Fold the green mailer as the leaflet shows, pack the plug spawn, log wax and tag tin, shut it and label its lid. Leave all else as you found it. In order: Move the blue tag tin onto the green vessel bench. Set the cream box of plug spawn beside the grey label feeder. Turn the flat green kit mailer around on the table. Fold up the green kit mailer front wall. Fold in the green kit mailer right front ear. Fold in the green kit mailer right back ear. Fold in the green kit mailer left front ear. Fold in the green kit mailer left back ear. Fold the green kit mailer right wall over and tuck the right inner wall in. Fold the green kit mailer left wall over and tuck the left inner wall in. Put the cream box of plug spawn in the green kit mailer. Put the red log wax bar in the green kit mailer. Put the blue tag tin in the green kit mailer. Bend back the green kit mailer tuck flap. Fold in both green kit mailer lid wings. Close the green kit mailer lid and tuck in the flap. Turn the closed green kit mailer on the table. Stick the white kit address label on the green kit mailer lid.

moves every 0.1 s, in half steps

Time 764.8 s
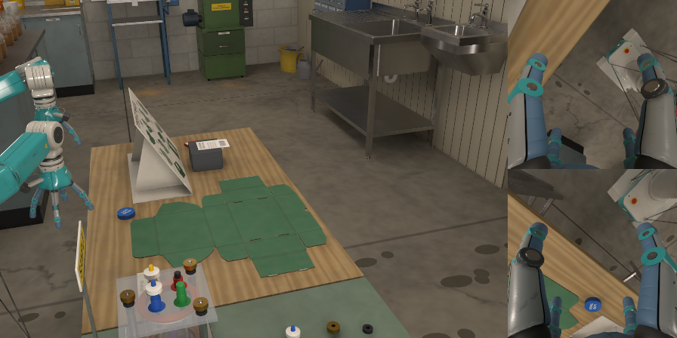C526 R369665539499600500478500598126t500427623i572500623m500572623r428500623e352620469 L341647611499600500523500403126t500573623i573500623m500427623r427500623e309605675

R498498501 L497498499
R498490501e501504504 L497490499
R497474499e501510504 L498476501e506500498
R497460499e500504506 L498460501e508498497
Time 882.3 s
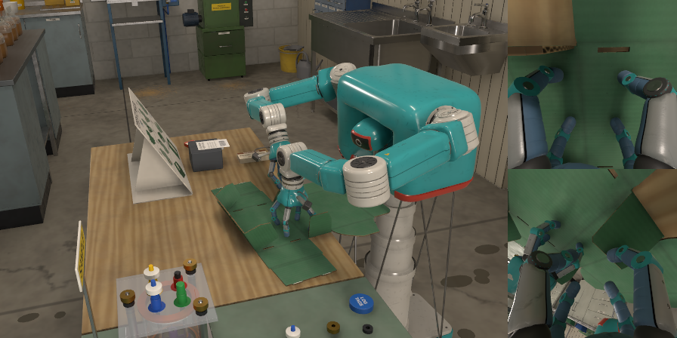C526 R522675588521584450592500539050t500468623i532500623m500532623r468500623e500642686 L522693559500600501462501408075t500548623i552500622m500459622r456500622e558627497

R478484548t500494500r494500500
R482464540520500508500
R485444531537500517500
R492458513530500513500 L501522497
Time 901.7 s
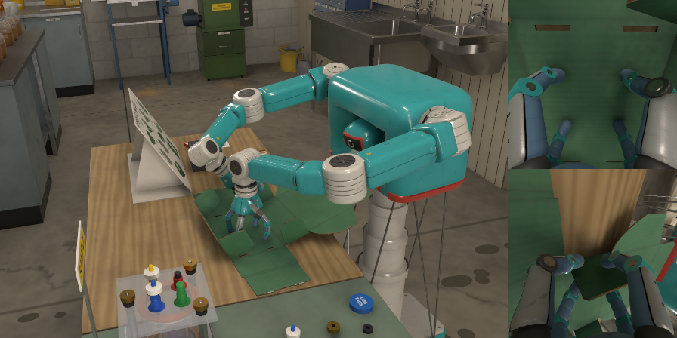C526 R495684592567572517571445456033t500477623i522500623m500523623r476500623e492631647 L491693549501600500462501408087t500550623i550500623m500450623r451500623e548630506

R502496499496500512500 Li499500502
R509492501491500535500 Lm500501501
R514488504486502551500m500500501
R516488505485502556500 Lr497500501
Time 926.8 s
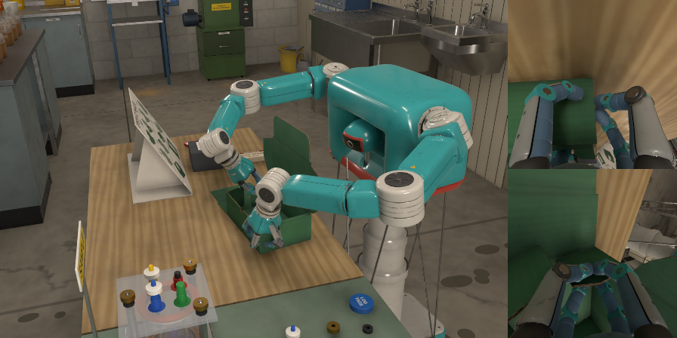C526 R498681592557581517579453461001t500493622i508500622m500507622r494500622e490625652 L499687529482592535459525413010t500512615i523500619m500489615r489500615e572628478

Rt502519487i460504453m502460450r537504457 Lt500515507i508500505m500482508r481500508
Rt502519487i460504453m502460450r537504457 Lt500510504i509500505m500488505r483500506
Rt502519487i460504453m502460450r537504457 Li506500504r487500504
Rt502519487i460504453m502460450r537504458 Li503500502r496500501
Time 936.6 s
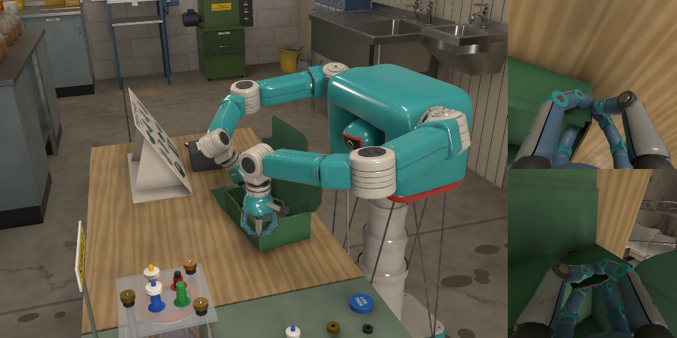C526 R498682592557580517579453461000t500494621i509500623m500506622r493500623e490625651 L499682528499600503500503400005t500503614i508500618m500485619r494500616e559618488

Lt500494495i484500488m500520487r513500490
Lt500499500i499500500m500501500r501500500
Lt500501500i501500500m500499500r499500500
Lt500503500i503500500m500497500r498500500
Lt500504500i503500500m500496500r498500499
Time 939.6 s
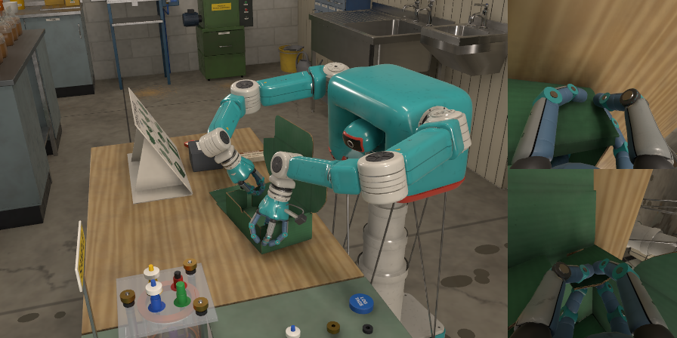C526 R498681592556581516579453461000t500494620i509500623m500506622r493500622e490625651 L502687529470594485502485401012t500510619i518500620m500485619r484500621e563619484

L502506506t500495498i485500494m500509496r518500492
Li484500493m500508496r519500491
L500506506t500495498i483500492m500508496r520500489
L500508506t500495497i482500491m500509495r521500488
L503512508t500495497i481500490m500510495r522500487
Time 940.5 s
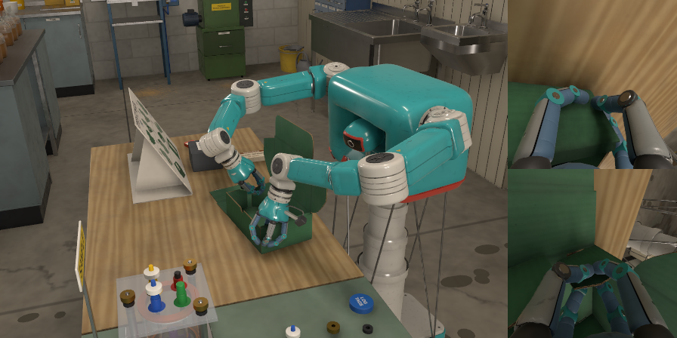C526 R499681592556581516579453461000t500494620i509500623m500506622r493500622e490625651 L502688529469594484503484401006t500507617i515500619m500487618r486500621e564620484

L503530508t500492495i478500487m500516491r525500484
Rt499526476i460500458m499462455 Lm500518490r525500483
Lt500492495i478500486m500519489r526500482
Lt500492495i477500485m500520488r526500481
Lt500491494i476500484m500521487r527500480
Lt500490494i475500483m500522486r528500479
L503526509t500491494i476500484m500521487r527500480
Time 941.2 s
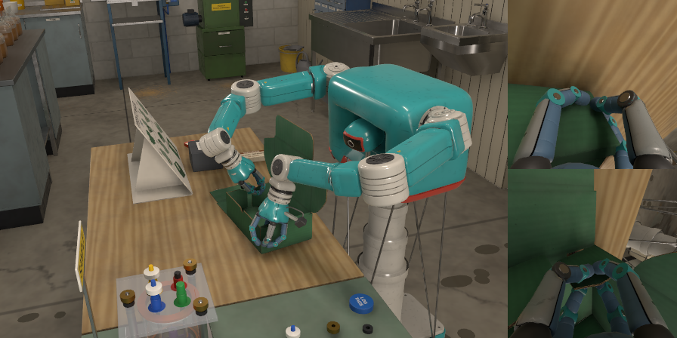C526 R499681592556581517579453461000t500494620i509500623m500506622r493500622e490625651 L502689528469594484503485401006t500505616i513500619m500486618r487500620e564620484

L503528509t500494496i479500487m500518490r524500484
Lt500496498i482500490m500515492r521500487
Lt500497499i484500492m500513494r519500489
L503530509t500498500i486500493m500511495r518500490
Rt499526476m499462455 Lt500499500i487500494m500510496r517500491
Rt499526476m499462455 Li489500495m500510496r516500491
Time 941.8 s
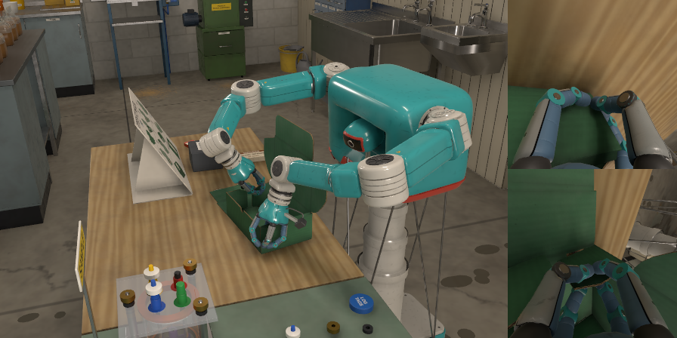C526 R499681592556581517579453461000t500494620i509500623m500506622r493500622e490625651 L502690528469594484503484401007t500506617i512500618m500486618r487500620e564621484

Rt499526476m499462455 Li490500496m500509496r515500492
Rt499526476m499462455
Rt499526476m499462455 Lt500499500i491500497r514500493
Rt499526476m499462455 Lt500500501m500508497
Rt499526476m499462455 L504524511t500501500
Rt499526476m499462455 L504526511t500500499
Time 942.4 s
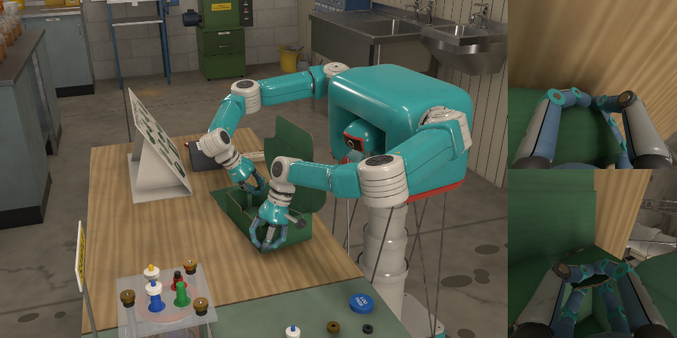C526 R499681592556581517579453461000t500494620i509500623m500506622r493500622e490625651 L502690528469594484503484401008t500507618i511500617m500485618r487500620e564621484

Rt499526476m499462455 L504526511i492500498
Rt499526476m499462455 L504524511t500499500
Rt499526476m499462455
Rt499526476i460500459m499462454
Rt499526476m499462454
Rt499526476m499462454 Lr513500493
Rt499526476m499462454 Li496500499m500504499r507500497
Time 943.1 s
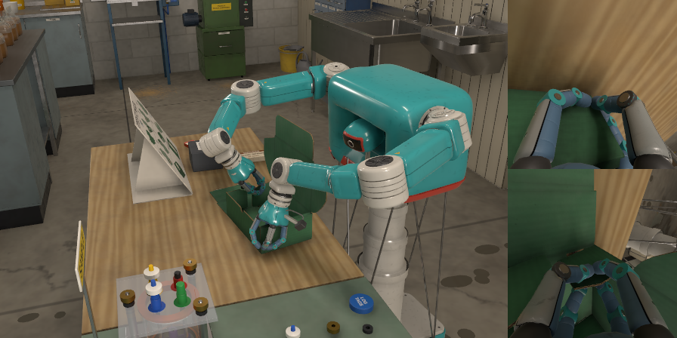C526 R499681592556581517579453461000t500494620i509500623m500506622r493500622e490625651 L502691528469594484503484401008t500506618i511500617m500485618r487500620e564621484

Rt499526476m499461454 Li499500500m500501500r501500500
Rt499526476m499461454 Lt500502500i501500500m500499500r499500500
Rt499526476m498461454 Lt500503500i504500501m500498500r498500500
Rt499526476m498461454 Lt500505501i505500502m500497500r497500500
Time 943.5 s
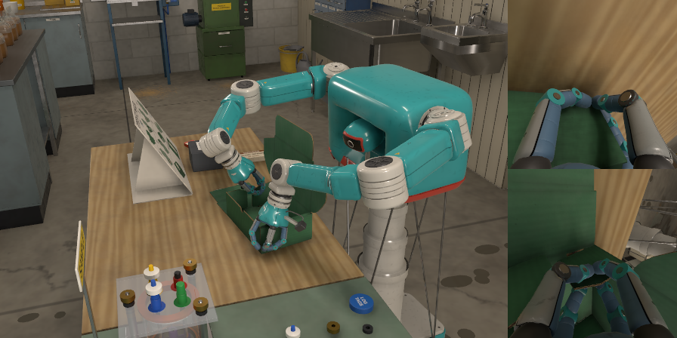C526 R499681592556581517579453461000t500494620i509500623m500506622r493500622e490625651 L502692528470594485503485401012t500508618i511500616m500483619r485500621e564622484

Rt499526476m498461454 Lt500510502i510500503m500493501r494500500
Rt499526476m498461454 Lt500512504i514500505m500490503r491500501
Rt499526476m498461454 Lt500511504i517500506m500488504r491500502
Rt499526476m498461454 Lt500508503i516500505r495500501
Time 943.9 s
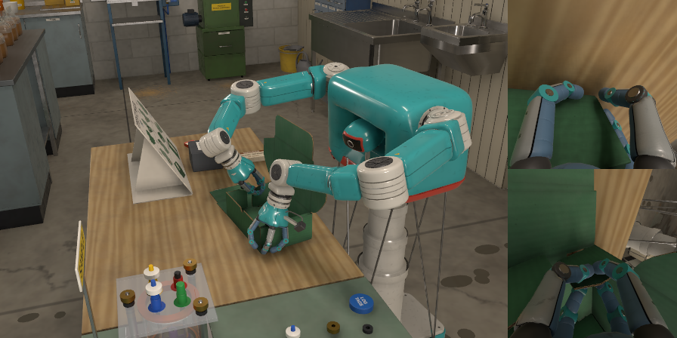C526 R499681592556581517579453461000t500494620i509500623m500506622r493500622e490625651 L502692529471595487501487401035t500521622i526500622m500472622r476500622e564622484

Rt499526476m498461454 Lt500505502i507500503m500498502r498500501
Rt499526476i460501459m498461454 Li500500501m500504500
Rt499526476i460501459m498461453
Rt499526475i460501459m498461453 Li499500501m500504500
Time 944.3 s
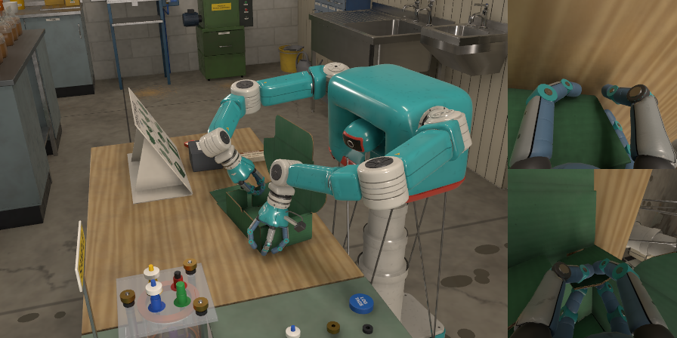C526 R499681592556581517579453461000t500494620i509500623m500506622r493500622e490625651 L502692529471595488501487401038t500524623i527500622m500473623r475500623e564622484

Rt499526475i460501459m498461453 Lt500501500
Rt499526476i460501459m498461453
Rt499526476i460501459m498461453 L501504504496498501500i500500501
Rt499526476m498461453 L501490504497498497500
Rt499526476m498461453 L499474503500498494500i501500501e492478507
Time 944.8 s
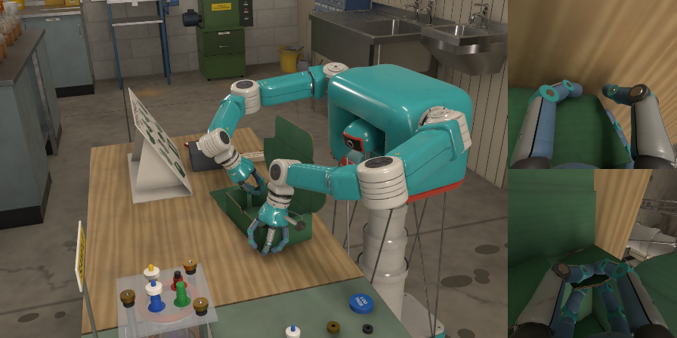C526 R498681592557581516579453461000t500494620i509500623m500506622r493500622e490625651 L502692529473596488501488401037t500525623i526500623m500475623r475500623e563622484

Rt499526476i460501460m498461453 L498460501502500489500i499500500
Rt499526476i460501460m498461453r538501457 L498452501507502483500
Rt499526476i460501460m498462453r538501457 L499446503511504475500r499500500
Rt499526476m498462453r538501457 L499454504511504477500i496500498
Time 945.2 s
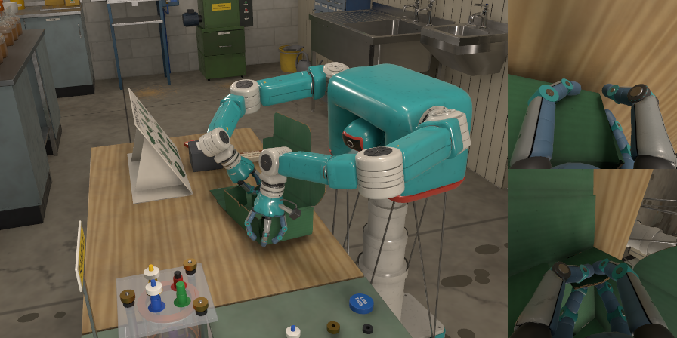C526 R498681591557581515579452461000t500494620i509500623m500506622r493500622e490625652 L502683529486599493498492400038t500525623i528500624m500474623r475500623e562616485

Rt499526476m498462453r538501457 L499472503
Rt499526476m498462453r538501457 L501490502503502497500i495500498
Rt499526476m498462453r538501457 Lr501500500
Rt499526476m498462453r538501457 Lm500502499
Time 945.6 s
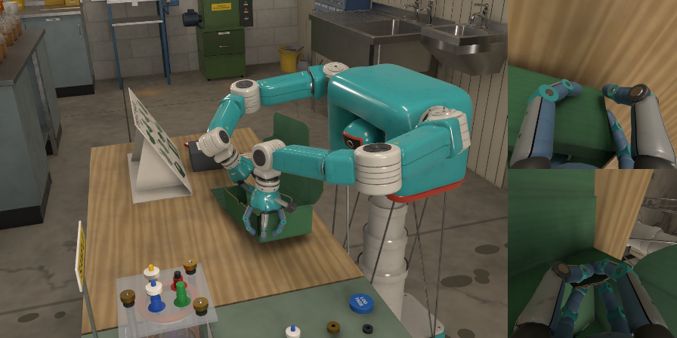C526 R498681591557581515579452461000t500494620i509500623m500506622r493500622e490625652 L502680529491600496496496400038t500525623i527500624m500474623r474500623e561615486

Rt499526476i461501460m498462453r538501457 Li495500498r501500500
Rt499526476i461501460m498462453r538501457 L503506501498498505500i494500498
Rt499526476i461501460m498462453r538501457 L503520501494496513500m500502499
Rt499526476i461501460m498462453r538501457 L503528503491494518500t500495500i493500499m500501500r501500500
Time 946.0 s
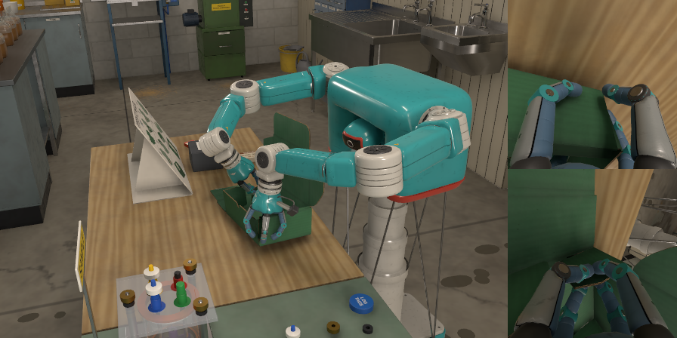C526 R498681591557581515579452461000t500494620i509500623m500506622r493500622e490625652 L502682529487599494497493400037t500525623i526500623m500475623r474500623e562616486

Rt499526476i461501460m498462453r538501457 L504530505490494520500i495500500m500500501r501500500
Rt499526476i461501460m498461453r538501457 L504526505490498520500i495500500m500500501
Rt499526476i461501460m498461452r538501457 L503518503492502520500t500499500i496500499m500504499r506500498
Rt499527476i461501460m498461452r538501457 L503512503491504518500t500497498i491500496m500510496r512500496
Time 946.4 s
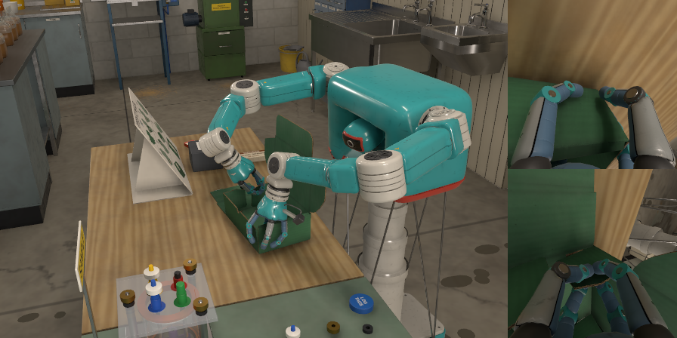C526 R498681591557581516579453460000t500494620i509500623m500506622r493500622e490625651 L502688529472595486500486401032t500520623i524500623m500475623r473500624e563618484

Rt499527476i461501460m498461452 L503512501491504516500t500494496i487500494m500514494r517500493
Rt499527476i461501460m498461452 L501510502493502511500
Rt499527476i461501460m498461452 Lt500495498i487500495m500510496r515500494
Rt499527476i461501460m498461452 L501502502m500507498
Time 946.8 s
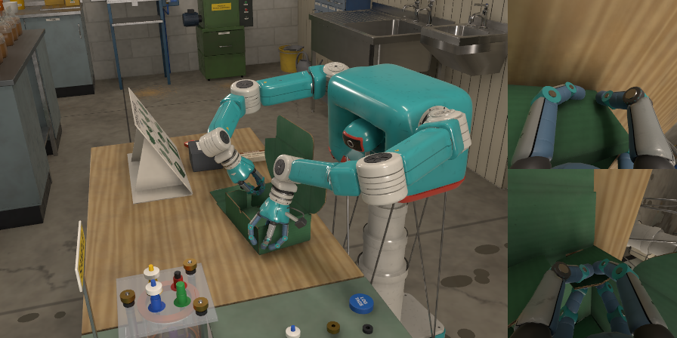C526 R498681591556581516579453460000t500494620i509500623m500506622r493500622e490625651 L502689529466592483500482402016t500514619i521500621m500485619r477500622e563619484

Rt499527476i461501460m498461452 Li489500496
Rt499527476i461501460m498461452 L501502502i489500496
Rt499527476m498461452r538501458 L503504501
Rt499527476m498461452r538501458 L503506501
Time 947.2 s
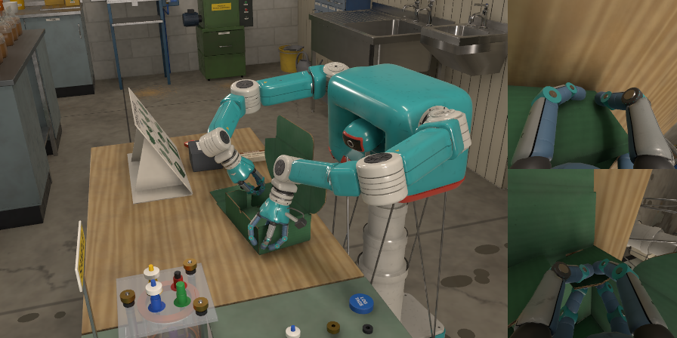C526 R498681591556581516579453460000t500494620i509500623m500506622r493500622e490625651 L502690529466592483500482402013t500513619i520500621m500487619r477500622e563620484

Rt499527476m498461452r538501458 L503510501
Rt499527476m498461452r538501458 L501514502500500500500m500502499
Rt499527476i461501461m498461452r538501458 L501516504
Rt499527476i461501461m498461452r538501458 L503518503i491500497r512500496
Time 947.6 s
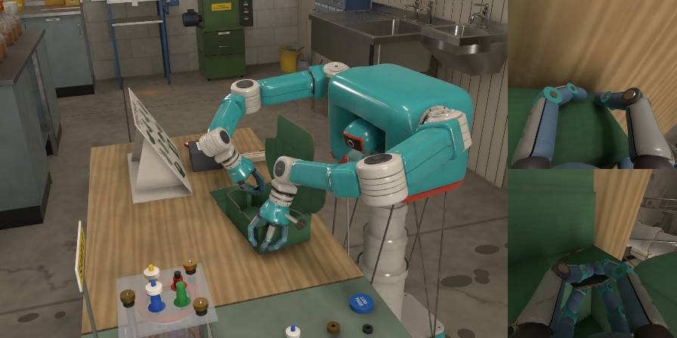C526 R498681591556581516579453460000t500494620i509500623m500506622r493500622e490625651 L501690529465592482500481402012t500513619i519500621m500488619r478500622e563620484

Rt499527476i461501461m498461452r538501458 L503522503
Rt499527476i461501461m498461452r538501458 L504526505
Rt499527476i461501461m498461452r538501458 L504530505
Rt499527476i461501461m498461451r538501458 L504532505
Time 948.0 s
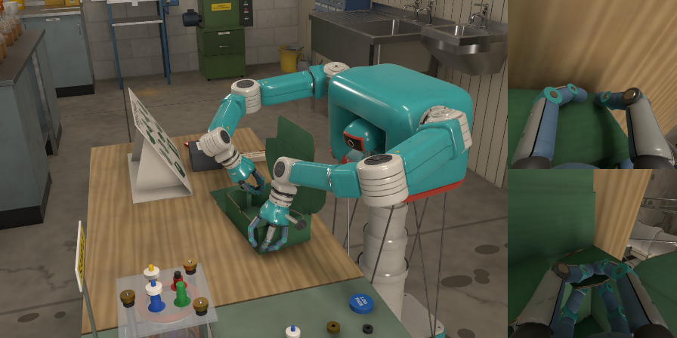C526 R499681591556581516579453460000t500494620i509500623m500506622r493500622e490625651 L501691529466592483500482402012t500513619i518500620m500488619r478500622e563621484

Rt499527476i461501461m498461451r538501458
Rt499527476i461501461m498461451r538501458
Rt499527476i461501461m498461451r538501458
Rt499527476i461501461m498461451r538501458
Rt499527476i461501461m498461451r538501458
Rt499527476i461501461m498461451r538501458
Rt499527476i461501461m498461451r538501458
Rt499527476i461501461m498461451r538501458
Rt499527476i461501461m498461451r538501458
Rt499527476i461501461m498461451r538501458
Rt499527476i461501461m498461451r538501458
Rt499527476i461501461m498461451r538501458 Lt500501501i494500499m500499501r510500497
Rt499527476i461501461m498461450r538501458 Lt500503501i496500499m500497501r508500497
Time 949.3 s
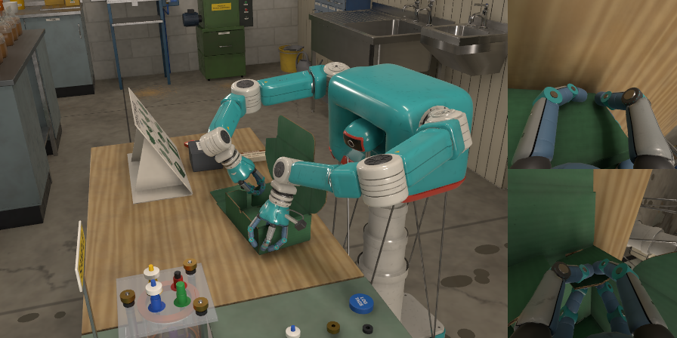C526 R499681591556581516579453460000t500494620i509500623m500506622r493500622e490625651 L501691529466592483500482402012t500513619i518500620m500488619r478500622e563621484

Rt499527476i461501461m498461450 Lt500503502i497500500m500496502r507500498
Rt499527476i461501461m498461450 L502532506t500503501i498500500r506500498
Rt499527476i461501461m498461450 Lt500502501m500497501r505500499
Rt499527476i461501461m498461450 Li499500501
Rt499527476i461501461m498461450 Lt500501501r505500499
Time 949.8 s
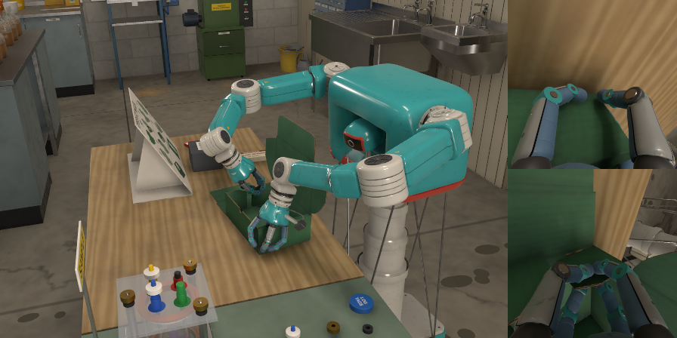C526 R499681591556581516579453460000t500494620i509500623m500506622r493500622e490625651 L501691529466593483500482402021t500517621i518500621m500483621r478500622e563621484

Rt499527476i461501461m498461450 Lm500499501r505500499
Rt499527476i461501461m498461450 Lt500501500i499500500
Rt499527476m498461450 Lm500499500
Rt499527476i461501462m498461450r538501459 Lm500499500r505500499
Rt499526476i461501462m498461450r538501459
Rt499526476i461501462m498461450r538501459 Lr504500499
Rt499526476i462501462m498461450r538501459
Rt499527476i462501462m498461450r538501459
Rt499526477i462501462m498461450r538501459
Rt499526476i462501462m498461450r538501459 Lt500504502i504500503m500496502r501500501
Rt499526477i462501462m498461450r538501459 L503528503i505500503
Rt499526477i462501462m498461450r538501459 L503522503i505500503
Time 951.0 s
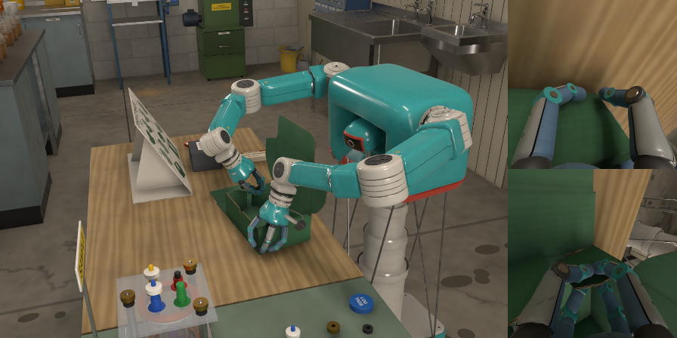C526 R499681591556581516579453460000t500494620i509500623m500506622r493500622e490625651 L501691529466593484500483402028t500521623i520500622m500479623r476500623e563621484

Rt499526477i462501462m498461450r538501459 L503518503i504500502e497506503
Rt499526476i462501462m498461449r538501459 L503514503r503500500e498502501
Rt499526476i462501462m498461449r538501459 L503508503r504500500e497504503
Rt499526476i462501462m498461449r538501459 L503504503t500503500i505500501m500497500r501500500e497502503
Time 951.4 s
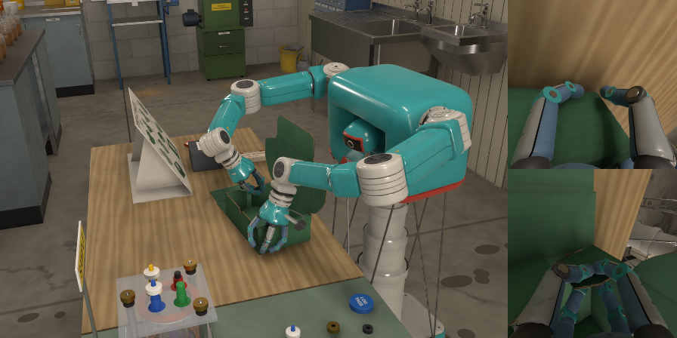C526 R498681591556581516579453460000t500494620i509500623m500506622r493500622e490625651 L501691529466593484500483401031t500522623i523500624m500478623r476500624e563620484

Rt499526476i462501462m498461449 L503498503498500501500i505500500r501500499
Rt499526476i462501462m498461449 L503492503499500498500
Rt499526476i462501462m498461449 L503486501501500496500m500499500
Rt499526476i462501462m498461449 L502482499502500495500i500500499m500499500
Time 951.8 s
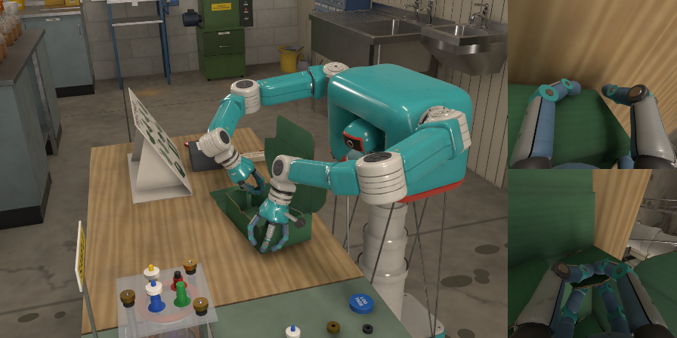C526 R498681591556581516579453460000t500494620i509500623m500506622r493500622e490625651 L502689529468593484499483401037t500525623i529500624m500474623r477500623e563619484

Rt499526476i462501462m498461449 L502486499r499500500
Rt498526476i462501462m498461449 L500492500499500498500i497500499
Rt498526476i462501462m498461449r537501459 Li496500499m500501500r499500500
Rt498526476i462501462m498461449r537501459 L501496502500500500500i495500498m500502499r499500500
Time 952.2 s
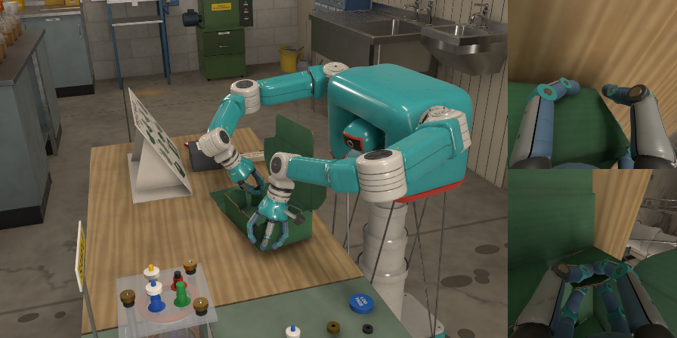C526 R498681591557581516579453461000t500494620i509500623m500506622r493500622e490625651 L501688529470594485499484401038t500525623i530500624m500473623r476500623e563618484

Rt498526476i462501462m498461449 L503498501502500499500t500498500i494500499m500501500
Rt498526477m498461449 L502502499509502490500t500497499i493500498m500505499r504500499
Rt498526477m498461449r537501460 L499506496519502481500t500490496i484500494m500514495r514500495
Rt498526477m498461449r537501460 L498506494522502478500t500481491i471500485m500528486r528500486
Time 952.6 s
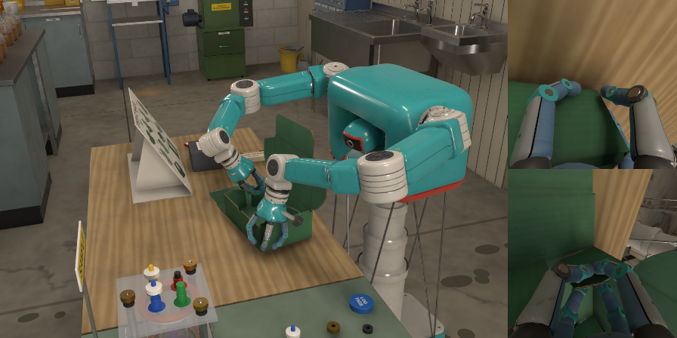C526 R498681591557581516579453461000t500494620i509500623m500506622r493500622e490625651 L502689529477597492497491400031t500521622i527500623m500476623r478500622e564619484

Rt498526477m498461449r537501460 L498506494524502477500t500473482i459500471m500538472r538500472
R502500499499502498500t498526477m498461449r537501460 L499502498524502477500t500476482i459500467m500535470r539500467
Rt498526477m498461449r537501460 L499498503523500475500t500487490i466500474m500526479r531500474
R501500497t498526477m498461449r537501460 L499498503523500475500t500491494i470500478m500525481r528500478
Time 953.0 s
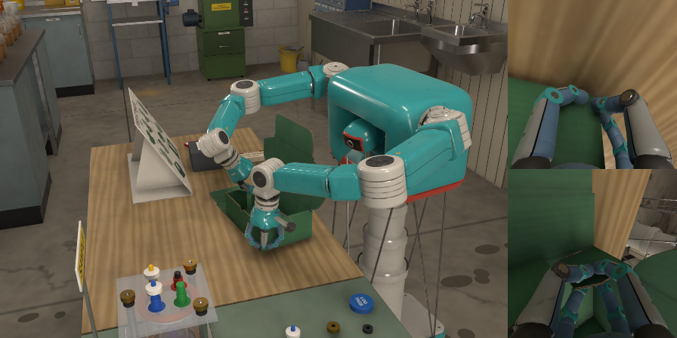C526 R498681592557580516578452460000t500494620i509500623m500506622r493500622e490625651 L501690527494600508496508400005t500505614i515500619m500487618r487500619e563621484

Rt498526477m498461449r537501460 L499498504523500475500t500492494i471500477m500530475r530500476
Rt498526477m498461449r537501460 L500498506522500478500t500491494i470499475m500533471r531499474
Rt498526477m498461449r537501460 L500498506518500483500m500534469r532499473
R501500496499500498500t498526477m498461449r537501460 L501498508511500490500i471499474m500534467r532499472
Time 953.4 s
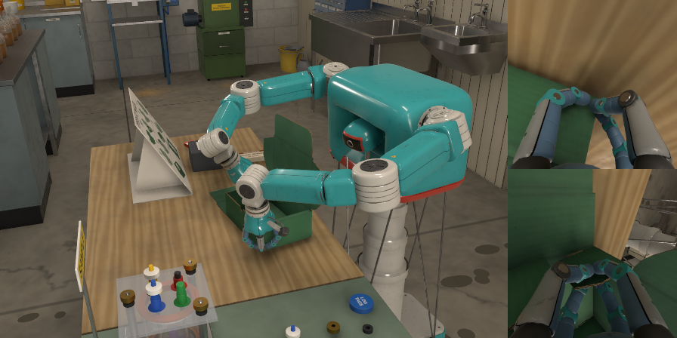C526 R498681592557580516578452460000t500494620i509500623m500506622r493500622e490625651 L501690527508597521498521402005t500504614i513500619m500486619r487500618e561625487

Rt498526477m498461449r537501460 Li471498474r532499472
Rt498526477i462501462m498461448r537501460 L503500509i471498475m500535466r532498473
Rt498526477i462501462m498461448r537501460 Lt500493495i471498475r532498473
Rt498526477i462501462m498461448r537501460 Li471497474m499535465r532498472
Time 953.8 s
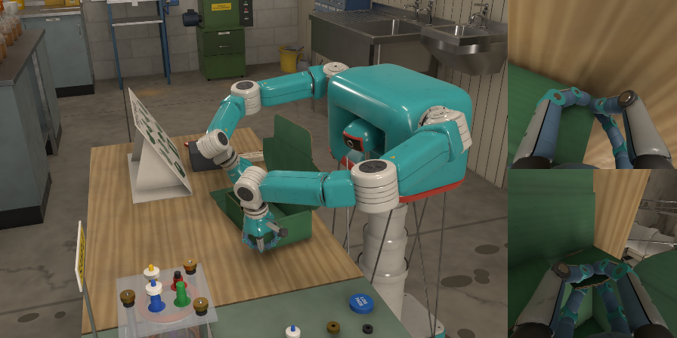C526 R498681592558580517578451461000t500494620i509500623m500506622r493500622e490625650 L501690527511597523499523403005t500504614i513500619m500486619r487500618e561625487

Rt498526477i462501462m498461448r537501460 L503498508i471497475m499535465r532497473
Rt498526477i462501463m498461448r537501460 L503500508t500493496i471497475m499535465r532497473
R501500496t498526477i462501463m498461448r537501460 Li471496475m499535464r532497473
Rt498526477i462501463m498461448r537501460 Lt500494496i471496474m499535463r532496472
Rt498526477i462501463m498461448r537501460 Li471496474m499535463r532496472
Rt498526477i462501463m498461448r537501460 Li471496474m499536462r532496472
Rt498526477i462501463m498461448r537501460 Li471496475m499536462r532496472
Rt498526477i462501463m498461448r537501460 Lt500495497i472495475m499536461r532496472
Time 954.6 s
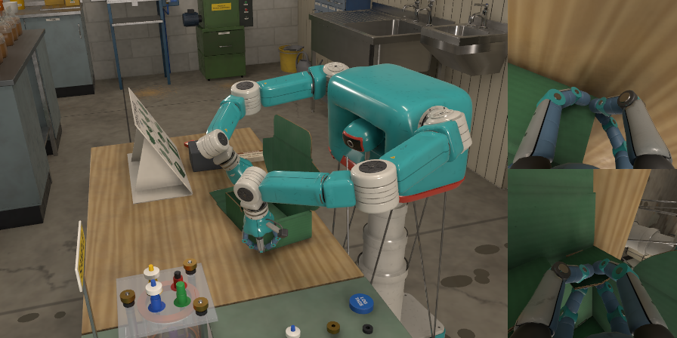C526 R498681592558579517578451461000t500494620i509500623m500506622r493500622e490625650 L501691527511597523499523403005t500504614i513500619m500486619r487500618e561625487

R501500497497502499500t498526477i462501463m498461448r537501460e499488498 Li472495475m499536461r532496472
R503500497t498526477i462501463m498461448r537501460e499468492 Li472495475m499536460r532496472
Rt498526477i462501463m498461448r537501460e501458489 Li472495475m499536459r532495472
Rt498526477i462501463m498461448e502458487 Lt499496498i472495475m499536459r532495472
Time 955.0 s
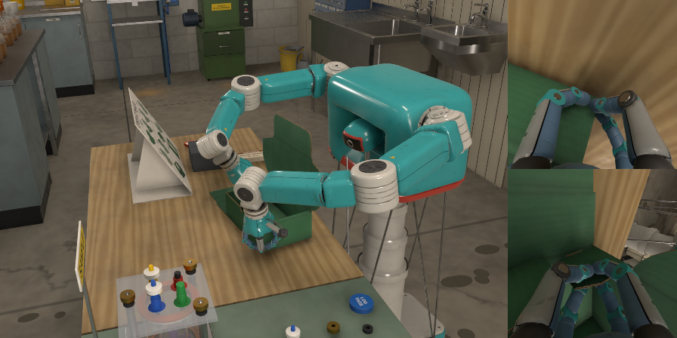C526 R498681592559579517578451461000t500494620i509500623m500506622r493500622e490620649 L501691527511597523499523403005t500504614i513500619m500486619r487500618e561625487

R503500497t498526477i462501463m498461448e504460488 Li472495475m499536458r532495472
Rt498526477i462501463m498461448e506464485 Li472494475m499536458r532495471
Rt498526477i462501463m498461447r537501460e507466483 Lt499497498i472494475m499536458r532495471
R503502497t498526477i462501463m498461447e507472485 Lt499497498i472494475m499536459r532495471
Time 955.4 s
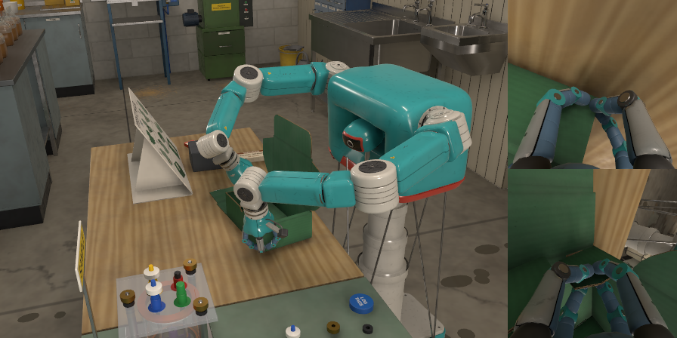C526 R498681592558579517578451461000t500494620i509500623m500506622r493500622e492611645 L501691527511597523499523403005t500504615i513500619m500486619r487500618e561626487

Rt498526477i462501463m498461447 Li472494476m499536459r532495472
Rt498526477i462501463m498461447 Lt499497499i472494476m499536458r532494472
Rt498526477i462501463m498461447r537501461 Lt499498499i472494476m498536458r532494471
Rt498526477i462501463m498461447r537501461 Lt499498499i472493475m498536457r532494471
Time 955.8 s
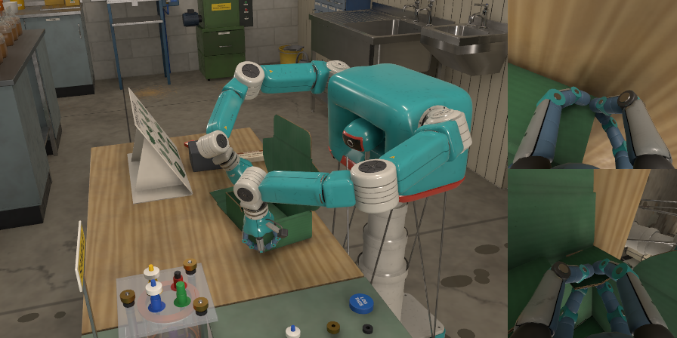C526 R498681592558579517578451461000t500494620i509500623m500506622r493500622e492609644 L501691527511597523499523403005t500505615i513500619m500486619r488500618e561625487

Rt498525478i463501465m498461450r536501463 Lt499498499i472493476m498536457r532494471
Rt499513491i479501486m498475480r521500485 Lt499498499i472493476m498536457r532494471
Rt500499500i500500501m500499500r501500500 L503498508i472493476m498536457r532494471
Rt500498500i502500500m500501500r499500500 L503500508t499499500i472493476m498536457r532494471
Rt500497500i503500500m500502500r498500500 L503500508t499499500i473493476m498536457r532493471
R503502501500502500500t500497500i503500499m500503499r497500499 L502500506t499499500i473492476m498536456r532493471
